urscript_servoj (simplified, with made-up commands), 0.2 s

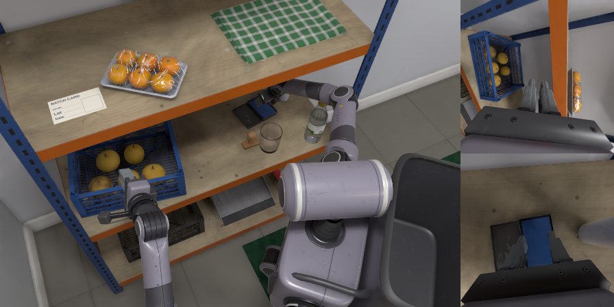R joints 51 87 -78 67 -92 38 22, 393 -723 58, 37 -28 -88, -60 -80 0, 44. L joints 85 23 -45 91 -119 66 89, 586 41 492, 70 -62 -34, 3 -46 89, 12. Torso joints 258. Camera 168 495 1428, 16 -54 -82, -95 -32 3
right: servoj([0.8899, 1.5179, -1.3551, 1.1705, -1.6089, 0.6661, 0.3809])
right: rq_move(135)
left: servoj([1.4801, 0.3998, -0.7891, 1.5944, -2.0720, 1.1537, 1.5560])
left: rq_move(222)
set_torso([0.258])

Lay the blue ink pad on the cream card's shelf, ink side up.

right: rq_move(27)
